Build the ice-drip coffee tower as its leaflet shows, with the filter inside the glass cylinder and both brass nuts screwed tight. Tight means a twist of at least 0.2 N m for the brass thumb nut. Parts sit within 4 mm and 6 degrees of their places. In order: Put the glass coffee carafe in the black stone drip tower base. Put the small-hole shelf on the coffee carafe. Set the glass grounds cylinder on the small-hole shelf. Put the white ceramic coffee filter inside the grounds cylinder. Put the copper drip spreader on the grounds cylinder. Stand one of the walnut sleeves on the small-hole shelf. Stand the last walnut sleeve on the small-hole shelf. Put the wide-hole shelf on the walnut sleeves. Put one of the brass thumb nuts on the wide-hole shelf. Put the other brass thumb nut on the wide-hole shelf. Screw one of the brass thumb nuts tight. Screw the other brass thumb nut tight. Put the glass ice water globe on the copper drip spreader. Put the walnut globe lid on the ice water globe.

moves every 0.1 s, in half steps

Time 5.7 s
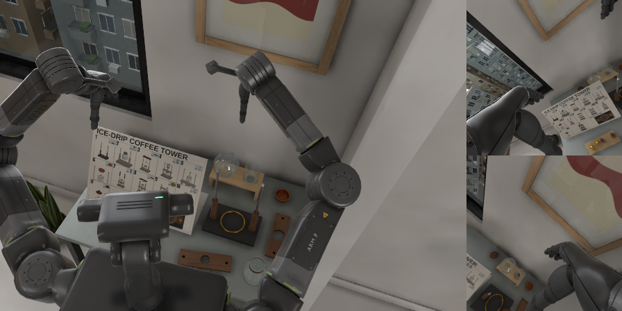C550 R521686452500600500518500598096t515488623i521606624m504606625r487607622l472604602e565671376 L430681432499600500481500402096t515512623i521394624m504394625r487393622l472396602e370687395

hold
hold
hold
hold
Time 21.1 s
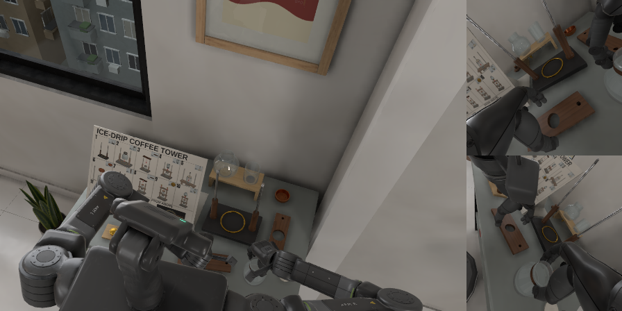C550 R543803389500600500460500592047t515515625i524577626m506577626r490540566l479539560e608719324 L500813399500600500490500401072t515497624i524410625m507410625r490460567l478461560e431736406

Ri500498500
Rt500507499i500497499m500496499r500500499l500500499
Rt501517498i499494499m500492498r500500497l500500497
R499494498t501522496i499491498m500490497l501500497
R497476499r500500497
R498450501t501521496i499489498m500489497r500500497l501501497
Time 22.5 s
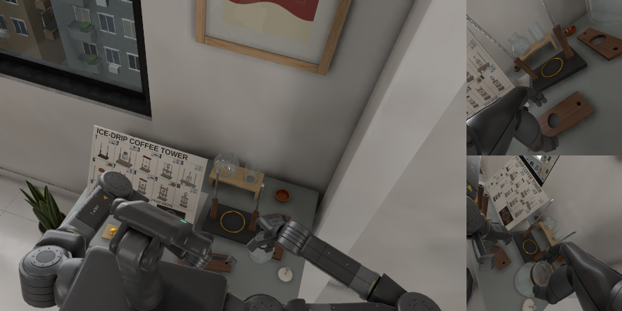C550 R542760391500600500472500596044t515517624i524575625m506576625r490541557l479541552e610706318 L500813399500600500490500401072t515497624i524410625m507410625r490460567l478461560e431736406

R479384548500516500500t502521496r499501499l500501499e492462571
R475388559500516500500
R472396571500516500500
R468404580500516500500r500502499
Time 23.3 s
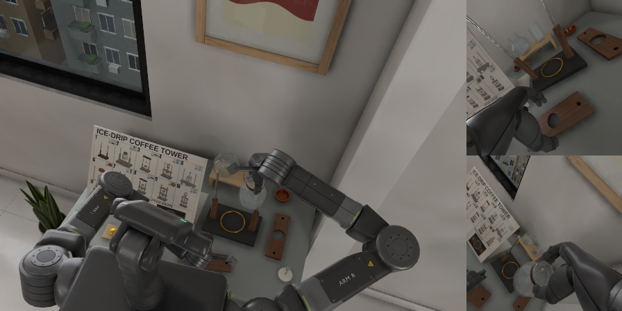C550 R531726419500600499493501600044t515517624i524575625m506576625r490543556l478542551e598690352 L500813399500600500490500401072t515497624i524410625m507410625r490460567l478461560e431737406

R458504601502516499500
R463544589502516499500
R475586559502516499500
R489612528502516499500e486544527
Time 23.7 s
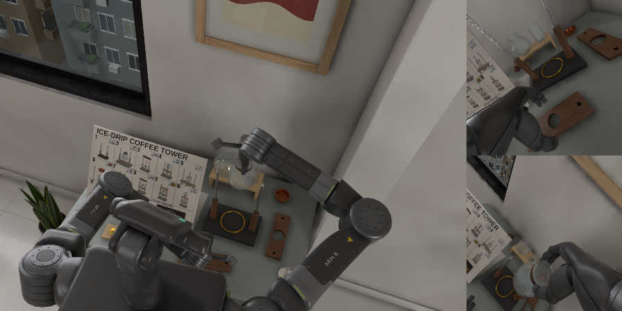C550 R524732436500600499504501600044t515517624i524575625m506576625r490543556l478542551e588692366 L500813400500600500490500401072t515497624i524410625m507410625r490460567l478461560e431737406

R498626505502514499500
R499626498502512499500 L499498498
R498626496
R496626497e495560507
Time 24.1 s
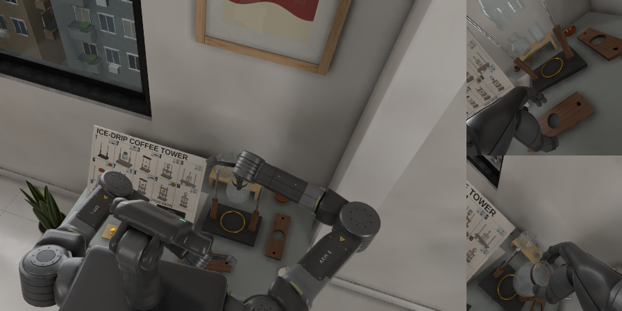C550 R524752437500600499511501599044t515517624i524575625m506576625r490543556l478542551e587702369 L501813399500600500490500401072t515497624i524410625m507410625r490460567l478461560e431737406

R497626499
R497622499
R498620496
R498610496e487558502
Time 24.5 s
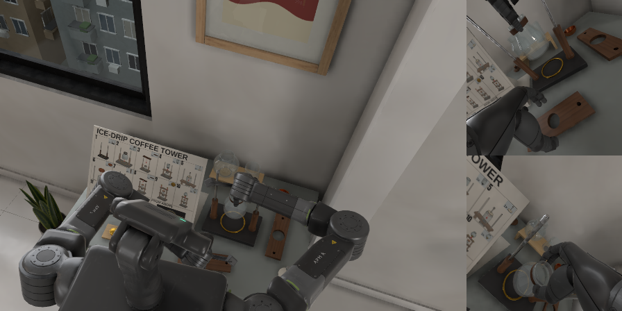C550 R524776437500600499512501599044t515517624i524575625m506576625r490543556l478542551e586714369 L501813400500600500490500401072t515497624i524410625m507410625r490460567l478461560e431737406

R498588496e489544501
R497558499e490530503
R497528499e496516500
hold
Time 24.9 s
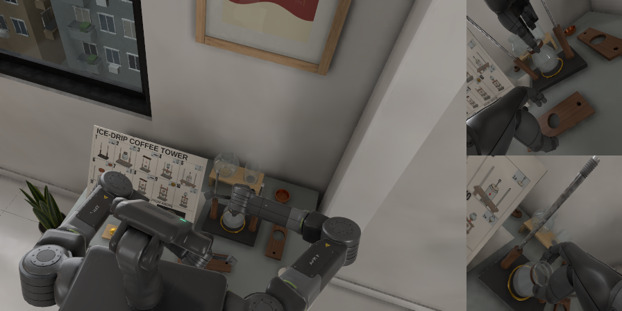C550 R524793437500600499511501599044t515517624i524575625m506576625r490543556l478542551e584721369 L501813400500600500490500401072t515497624i524410625m507410625r490460567l478461560e431737406

R499498498
hold
hold
hold
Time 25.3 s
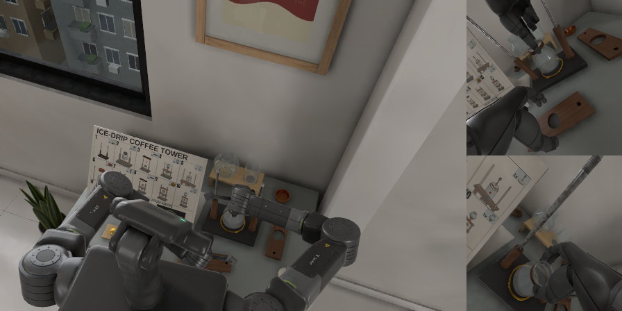C550 R524793437500600500512500599044t515517624i524575625m506576625r490543556l478542551e584721369 L501813400500600500490500401072t515497624i524410625m507410625r490460567l478461560e431736406

hold
R497500499
R497506499498500501500
R497510499
R497510499
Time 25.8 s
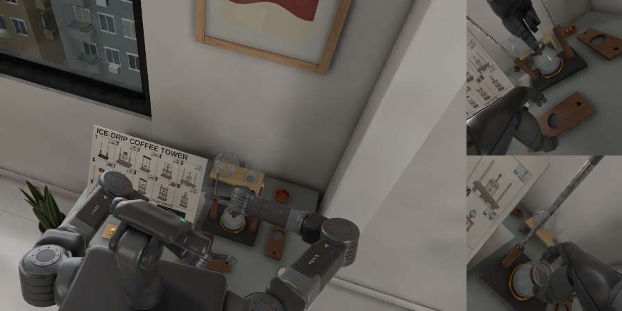C550 R524795437500600499512501599044t515517624i524575625m506576625r490543556l478542551e584722369 L501813400500600500490500401072t515497624i524410625m507410625r490460567l478461560e431736406

R496510497
R496510497
R498510496
R497508499
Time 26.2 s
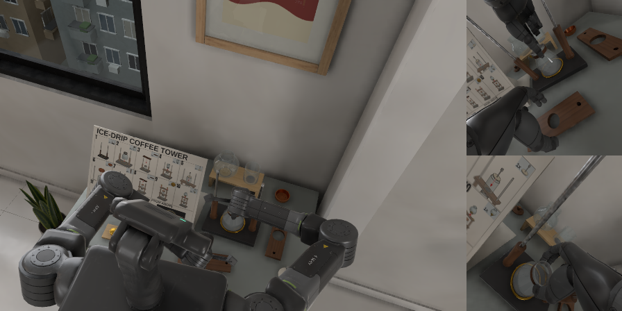C550 R524797437500600499512501599044t515517624i524575625m506576625r490543556l478542551e583723369 L501813400500600500490500401072t515497624i524410625m507410625r490460567l478461560e431736406

hold
R497500499
L497498499
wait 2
Rt501519496i498491499m500491498 L499510498
R499500498t501509499i499496500m500496499 L499522498t500497500i500503500m500503500
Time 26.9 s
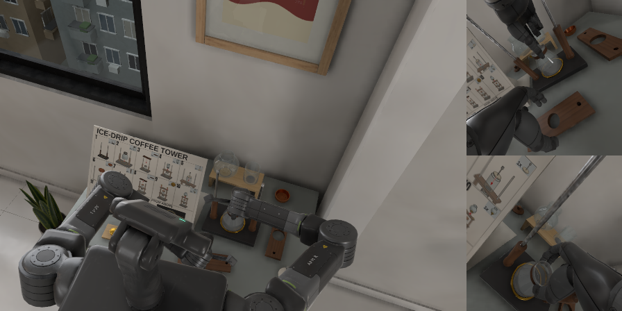C550 R524797437500600499512501599044t515517624i524575625m506576625r490543556l478542551e583724369 L500813400500600500490500401072t515497624i524410625m507410625r490460567l478461560e431737406

Rt500499500i501500500m500501500 L499530498t500495500i500502500m500502500r500500499l501500499
Rt500499500i500501500 L498528501t500487500i500506500m500506499r500500497l501500498
Rt500498500i500502500m500502500 L498526501501500497500t500499500i500501500m500501500r500500499l501500500
R497496499t500498500i500502500m500502500 L497522499t500499500i500502500m500502500r500500501
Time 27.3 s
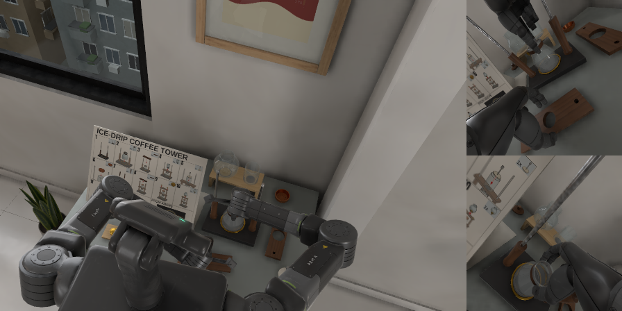C550 R524798437500600499512501599047t515515624i524577625m506577625r490543556l478542551e583724369 L501818400500600500490500401060t515489624i524414625m506414625r490460565l479461559e431740404

R497476499t500496500i500504500m500504500 L499514498t500501500i500505500m500505501l500500501e495516494
R497448499t500504500i499497500m500497500r500497510l501497509 Lt499500500i500505500m500505500
R498416501502498499500t500506500i499495500m500495500e513452500 Lt499500500i500505500m500505500
R499394498m500495500 L496498497t500501500i500505500m500505500
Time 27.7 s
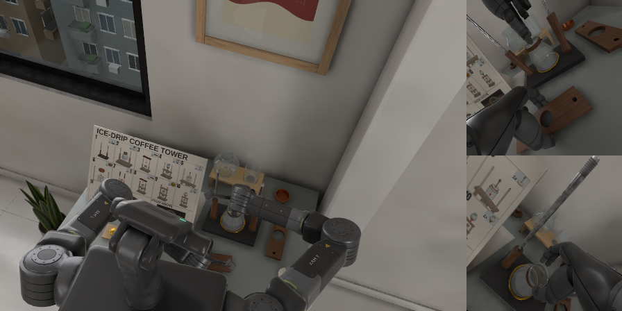C550 R524790437500600499511501599046t516516625i524576625m506577625r490540563l479539557e584720369 L501821400501600500490500401057t515490624i524418625m506418625r490460566l479461560e431742404

R499378498499494498500t500501500i500499500m500499500r500500503 Li500505500m500505500
R502374495t500508499i500496499m500496499r500501500l500501499 Li500501500m500502500
R511374490500494500500t499501500i500499500m500499500r500500501l500501500e523434482 Lt501489500i500502500m500502500r500500499l500500499
R521376483500494500500t500506499i500496499m500497499r500500499e530434470 Lt501480498i499506499m500506498r500500497l500500497
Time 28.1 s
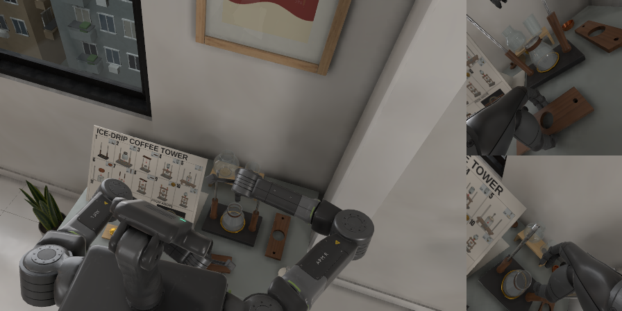C550 R524770437500600499509501600037t516521624i523573625m506573625r490541565l479539559e588708368 L501821400501600500490500401056t515492624i524421626m506421625r490460566l479461560e431742403

R536382474500494500500t500498500i500501500m500501500r500500501l500500501e538438455 Lt501473496i499510498m500510497l501500497
R546386467500494500500t500499500 L498494501t501476496i499511498r500500497
R558398459500494500500m500501501 L499476498t501476496i499514498m499513497r500500497l501499497
R567406454500494500500 L500452500500502500500
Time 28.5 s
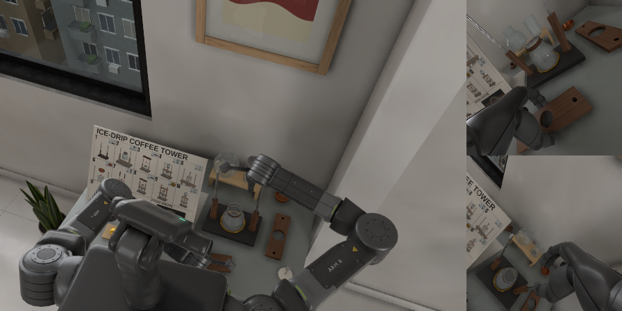C550 R533747431500600500504500600037t515521624i523573625m506574625r490540566l479539560e595698358 L501820400501600500490500401052t515488624i524421625m507420625r490460563l479461556e430741404

R577414447500494500500 L501420502r500500497
R582426445500494500500 L503398505500504500500r500500497l500500498e493446528
R590438438499494498500 L504382509500506500500e495434531
R594450437497494499500e535500394 L506380513500508500500i499513498r500499497l500500498e495432527
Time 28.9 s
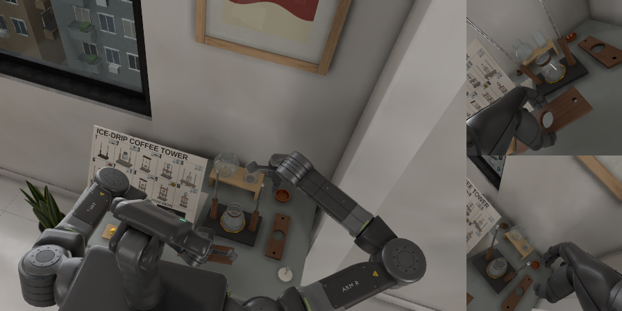C550 R547734423500600501501499600038t515521624i523573625m506573625r490540566l479539560e604695341 L501806400501600500488500401052t515488624i524421625m506421625r490460560l479460554e429732408

R599466434497494499500e530506388 L511378517e495430522
R597486435500494500500 L513378523500506500500e500426518
R587520438500494500500 L518382527500506500500r499499499l500499499
R573544449500494500500 L519384531500508500500
